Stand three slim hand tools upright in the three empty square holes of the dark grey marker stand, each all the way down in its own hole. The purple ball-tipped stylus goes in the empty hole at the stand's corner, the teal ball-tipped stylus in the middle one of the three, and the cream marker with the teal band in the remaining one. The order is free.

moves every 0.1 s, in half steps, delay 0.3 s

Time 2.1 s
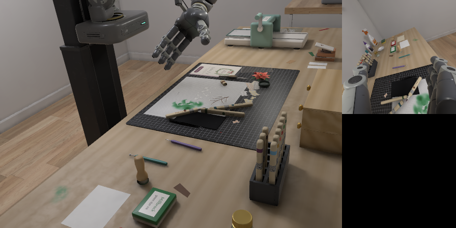C528 R497572492466540415424542550152t500408676i530590678m500590678r470590678e484460586

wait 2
Ri500503499r500503499
Ri500513494r500513494
Ri500520490r500520490
Ri500528482r500528482
Ri500522485r500522485
Ri500515489r500515489
Ri500507494r500507494
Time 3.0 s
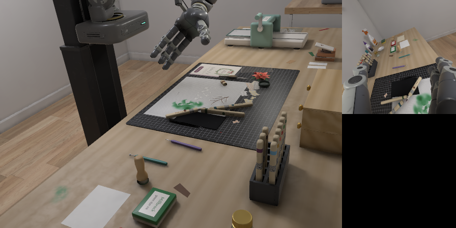C528 R497572492466540415424542550152t500408676i530605671m500590678r470605671e484460586

hold
Rt500501500i500501499m500499500r500501499
R506504500503492503500t500509500m500491500
R515512500505478511500t500512500m500488500
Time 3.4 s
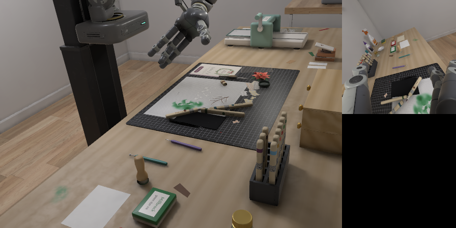C528 R497572492466540415424542550152t500407676i530624658m500590678r470624658e484460586

R521518500508468514500t500511500m500489500
R523518502509466516500t500509499m500490499
R523518502508468514500t500508499m500489499
R523518502510468514500t500507500m500489500
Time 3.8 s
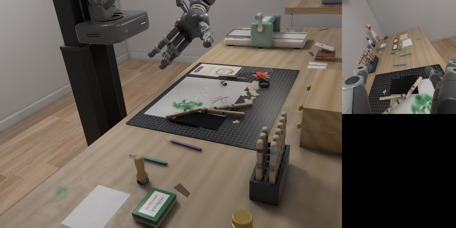C528 R499574491473541413417536543140t500417677i530622659m500580679r470622659e483460586

R525518499511466516500t500507500m500488500
R523518500509466516500t500507500m500488500
R523518500508468514500t500508500m500488500
R523516500510468514500t500508500m500488500
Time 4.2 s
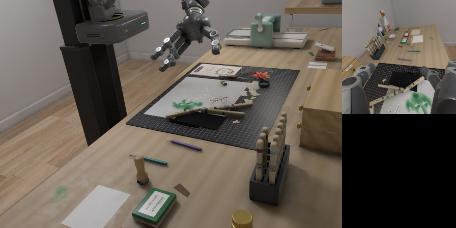C528 R505578491490545411405523523118t500426676i530623659m500567678r470623659e482459586

R523516500510468514500t500508500m500488499
R523516500508468514500t500509499m500488494
R523518500508466514500t500509500m500488489
R523518500510466514500t500510500m500487484
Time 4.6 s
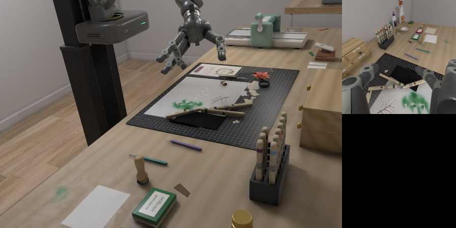C528 R511582491506551414401511499096t500434676i530623659m500553678r470623659e481458585

R522516498511468516500t500510500m500489487
R524516497509468516500t500510499m500490492
R524516497508466514500t500511493m500491498
R524516497510466514500t500512488m500495500
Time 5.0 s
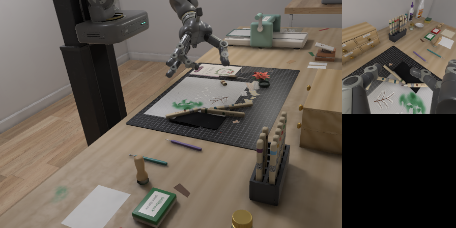C528 R516587491521558421403501475069t500443676i530623659m500536665r470623659e479457582

R524516497510468514500t500512484m500496500e475494457
R525516499511468516500t500512487e469494444
R524516497511468516500t500509492m500499500e464494440
R524516497510468514500t500507497e461498436
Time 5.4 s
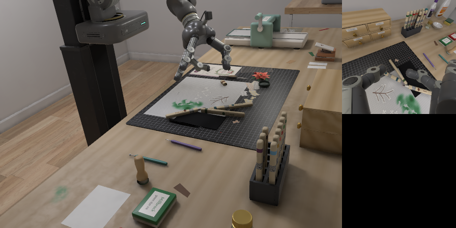C528 R522591491532566432413492451045t500458668i530623659m500527660r470623659e476457576

R525516499510468514500t500506500e458502433
R524516497510468514500t500495504i500501499m500496499r500501499e460506434
R526516497510466514500t500503501i500503497m500499500r500503497e468510440
R527516499510466514500m500501500e477514448
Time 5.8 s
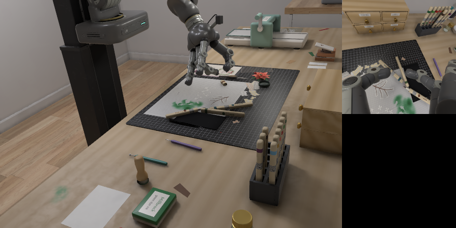C528 R527595491538575446429487431033t500469657i530623659m500525660r470623659e470456564

R526516497510468514500m500502500e485516454
R526516497510468514500e493520460
R526518497511466516500e503522466
R527518499509466516500e514524475
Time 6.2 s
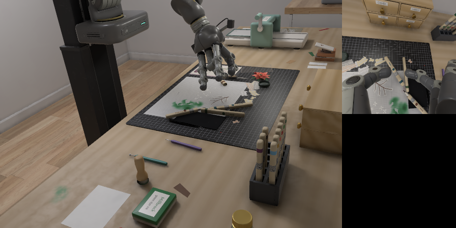C528 R532598491541582459447485417031t500470659i530622659m500524660r470622659e463458552

R529516500508468514500e527524484
R527518499510468514500e535528492
R528518496510468514500
R529518498508468514500
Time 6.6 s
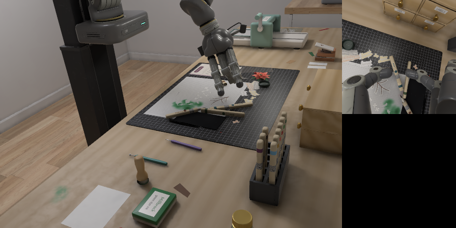C528 R539603490538590478474487404030t500472658i530623659m500525660r470623659e464463545

R520516498506476513500
R508518500
R502514499
R500506500499500498500
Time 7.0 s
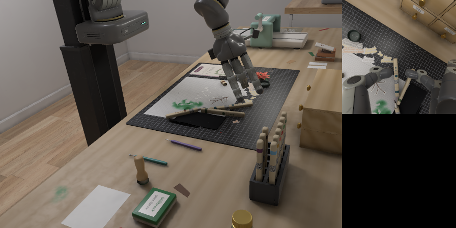C528 R545607490532594493499492400030t500472658i530623659m500525660r470623659e472469543

R500500500
hold
hold
R502516501
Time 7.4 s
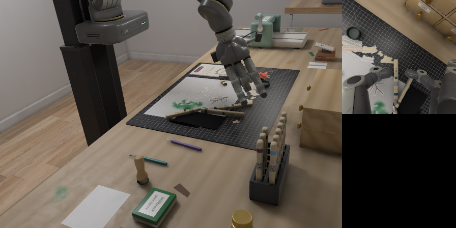C528 R545609490531595494502493400030t500472658i530623659m500525660r470623659e474472541

R504534501500498500500
R504542501
R502540501500498500500
R503540503500498500500
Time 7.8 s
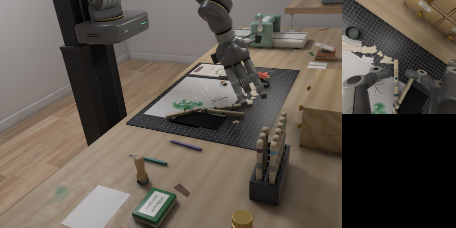C528 R546611490531595494502493400030t500472658i530623659m500525660r470623659e474473541

R504540501500498500500
R502536501
R500528500
R500520500
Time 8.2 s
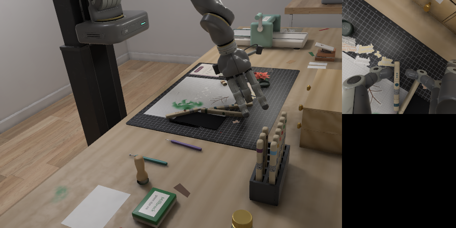C528 R546619490531595495504493400030t500472658i530623659m500525660r470623659e477479537

R501514502
hold
R498504501
hold
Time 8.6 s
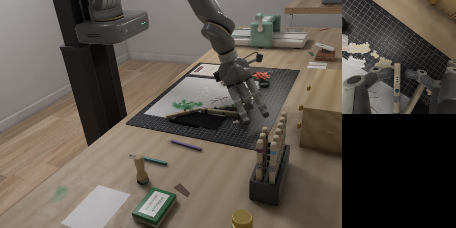C528 R547626490531595495504493400030t500472658i530623659m500525660r470623659e479483534

hold
Rt500503500i500502498m500495500r500502498
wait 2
Rt500503501m500495500
Rm500495500
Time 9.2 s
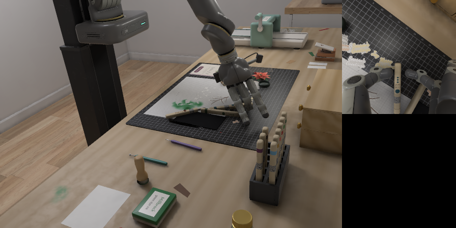C528 R547627491531595495504494400026t500474657i530622659m500524660r470622659e479484534

Rt500503501m500495500
Rt500503500m500495500
Rt500504500m500495500
Rm500495500
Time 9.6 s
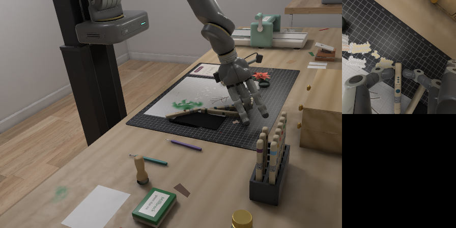C528 R547627491531595495504494400019t500477657i530621660m500519660r470621660e479484534

Rt500499501m500499500
Rt500500499i500502498m500497498r500502498
Rt500501499i500498502m500496497r500498502
R504500501i500495504r500495504
R511496501t500503499i500493505m500495498r500493505
R526494503i500494505r500493506
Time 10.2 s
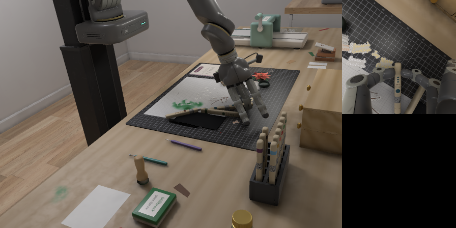C528 R547627491531595495504493400011t500479657i530621660m500514660r470621660e479484534

R543496504i500493505m500496499r500492506
R551500504i500492505r500492505
R556502505i500495503m500496498r500494504e538522522
R547502505t500504499i500496502m500495498r500494504e535522521
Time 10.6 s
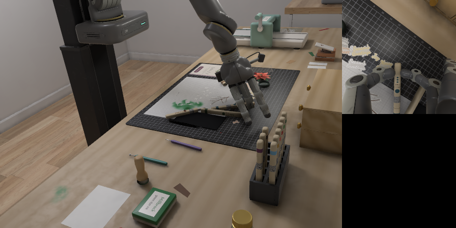C528 R549626491531595495504493400010t500479657i530614665m500513659r470616664e480484535

R537506506i500495503r500492505
R521508502
Ri500495503
hold
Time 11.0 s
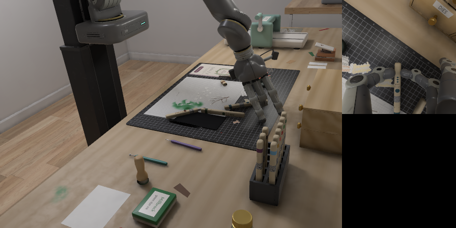C528 R560626491531595494504493400010t500480657i530607670m500513660r470613667e488488540

hold
hold
hold
hold
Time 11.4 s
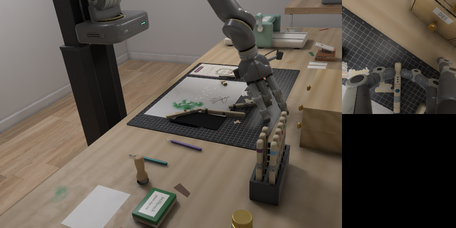C528 R563626491530595493503492400009t500480658i530603673m500513660r470612667e490490542

hold
Ri500499500r500494504
Rt500501499m500498499r500496502
Rt500499500i500501500m500501500r500501500
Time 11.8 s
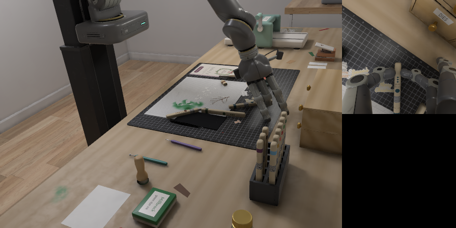C528 R563626492531595493504491400009t500480658i530602673m500513660r470612667e490490542

Rt500498500i500501500m500502500r500499500
Rt500497500m500503500r500499501
Rt500496500m500504500r500500499
Rt500492500i500507495m500510500r500502498
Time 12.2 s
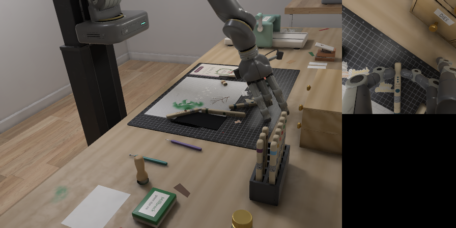C528 R563626492531595493504492400011t500479658i530602673m500514660r470614666e490490541

Rt500495500i500514491m500509500r500506495
Rt500496501i500515490m500507500r500506495
Rt500498501i500515489r500507495
Ri500510492r500507495
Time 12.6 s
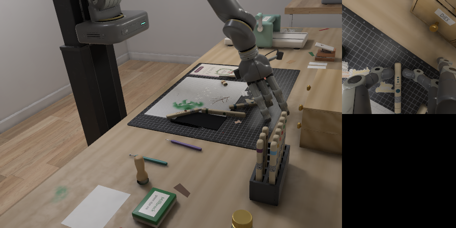C528 R563626492531595494504492400022t500474658i530605672m500520660r470615664e490490541

Ri500507494r500504497
Ri500504496
R494494500
R483484499r500502498
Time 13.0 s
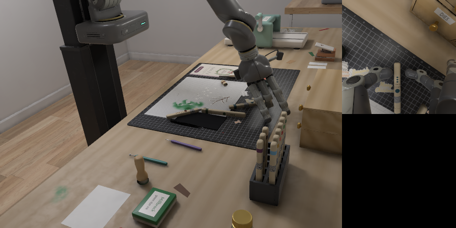C528 R563627492531595495504493400029t500472657i530621660m500525660r470625657e490490540

R470482496
R455490496t500501500
R449498496
R446500495
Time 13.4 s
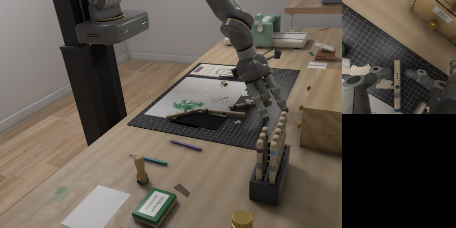C528 R561624492531595495504493400030t500472658i530624657m500525660r470623659e488488540

R460500497
R483500499
hold
hold
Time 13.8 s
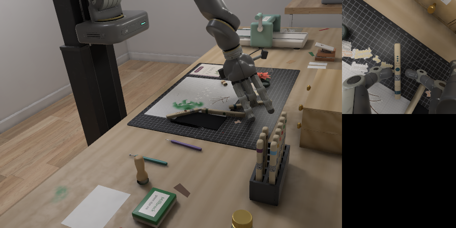C528 R550624491531595495504493400029t500472658i530624657m500525660r470623659e482483538

hold
R500506500500496500500
R502512499500494500500
R502514499
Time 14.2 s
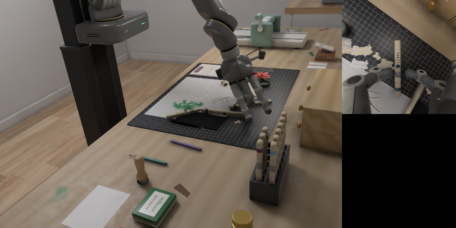C528 R549624491531595495504493400029t500473658i530624657m500525660r470623659e481482537

R502510499
R501504502
hold
hold
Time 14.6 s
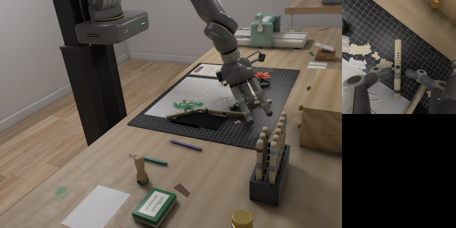C528 R549626491531595496507493400029t500473658i530624657m500525660r470623659e481484536

R500502500
Rt500503500m500495500r500502498
Rt500504500
Rt500504500m500495500
Rt500504500m500495500
Rm500495500
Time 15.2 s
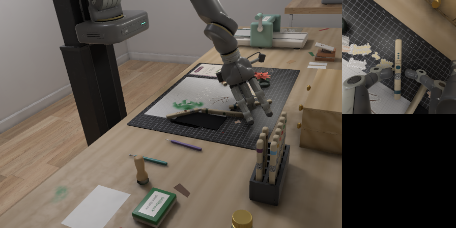C528 R549626491531595496507494400026t500474658i530624657m500523660r470622659e481484535

Rt500503500m500495500
Rt500503500m500495499
Rt500504500m500495499
Rt500504500m500495500
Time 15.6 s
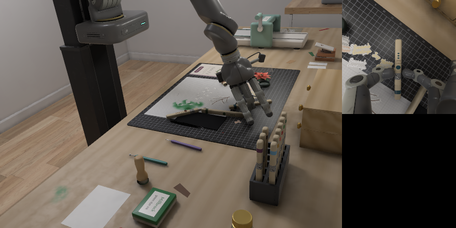C528 R549627491531595496507493400016t500478658i530624657m500517660r470622660e481484535

Rt500500499i500500501m500498499
Rt500501498i500497503m500496497r500499500
Ri500494505r500497502
R500500500t500503499i500493506m500494498r500496503
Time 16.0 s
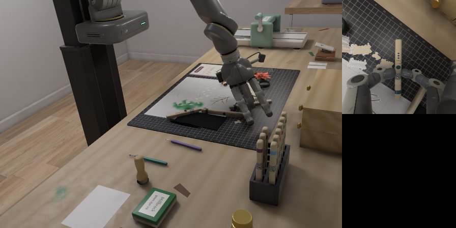C528 R549626491531595496507493400010t500480658i530624657m500514661r470622660e481484535

R500494500i500492506m500495498r500498502
R501490502i500492506r500498501
R501488502t500504499i500492506
R500488500i500493505
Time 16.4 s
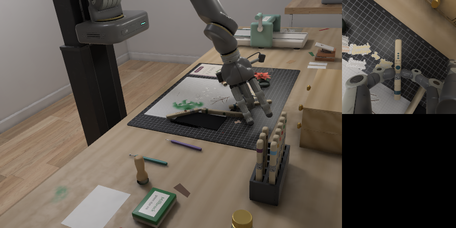C528 R549626491531595495507493400010t500480657i530619662m500513660r470617664e481484536

R499488498
R499484498
R495466489
R491448477t500504498i500498501m500494497r500504497
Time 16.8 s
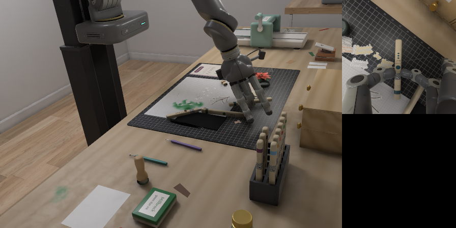C528 R549624491531595496507493400009t500480658i530611668m500513660r470611668e480483536

R487438470t500503498i500496502m500495498r500503498
R487440468t500503499m500496499r500504497
R478452452500508492500i500499500
R468466432497516484500i500501499
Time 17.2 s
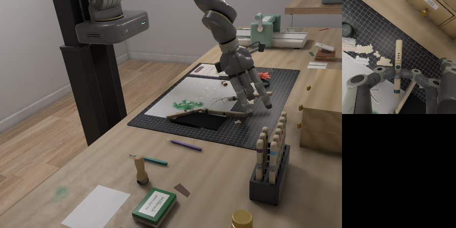C528 R548617488531595496507493400009t500480658i530608670m500513660r470610669e478479538

R461472424498520480500m500495497
R463470421498520480500m500496498
R463472423496520480500
R464472425496522480500i500501500r500504497
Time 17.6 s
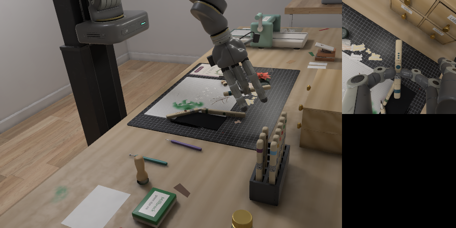C528 R542606476538592492498492400009t500481658i530605671m500513661r470610669e470474536

R464472425498522480500t500503498
R464472425498520480500e426508459
R463472423496520480500e416514455
R463470423496520480500e416518460
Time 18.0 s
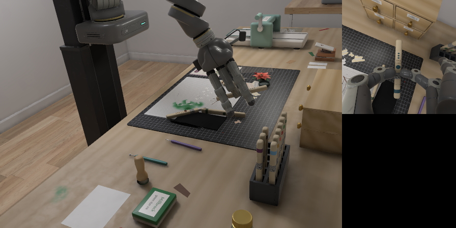C528 R535600461548586484483491402009t500481658i530606670m500513661r470610669e456473528

R465470423496520478500i500498501m500495497r500502498e419522463
R466472425496520478500t500504498i500495502m500494497r500501499e419528465
R466472425498522480500i500494503r500499500e420532467
R464472425498522480500t500505497i500492504m500493496
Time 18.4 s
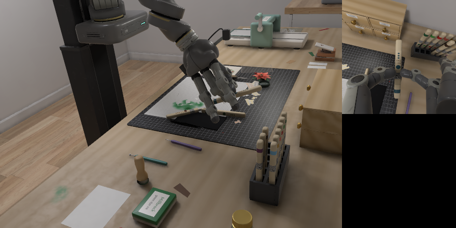C528 R527593444557578474467493406009t500481658i530607670m500513661r470611668e440475520

R466472425496520478500t500504498i500493504r500501499
R469472428496518480500t500505497
R479482456499512488500m500492496
Rt500504498i500498501m500494497r500504497
